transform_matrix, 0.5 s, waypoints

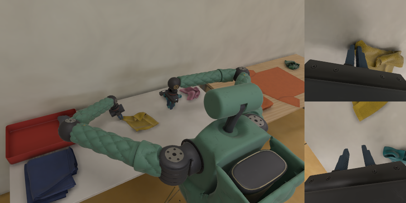R 629 -130 1002, 0 0 -100, 100 1 0, 35. L 832 181 817, -4 -34 -94, -9 -93 35, 7. Base. Camera -257 600 1990, 64 -41 -65, -48 -88 9
right matrix: -0.008 1.000 -0.002 0.629 1.000 0.008 0.000 -0.130 0.000 -0.002 -1.000 1.002; gripper: 0.035
left matrix: 0.995 -0.088 -0.037 0.832 -0.096 -0.934 -0.345 0.181 -0.004 0.346 -0.938 0.817; gripper: 0.007
base: 0.000 0.000 0.000

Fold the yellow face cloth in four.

left matrix: 0.995 -0.089 -0.034 0.831 -0.095 -0.936 -0.338 0.176 -0.002 0.340 -0.941 0.815; gripper: 0.002
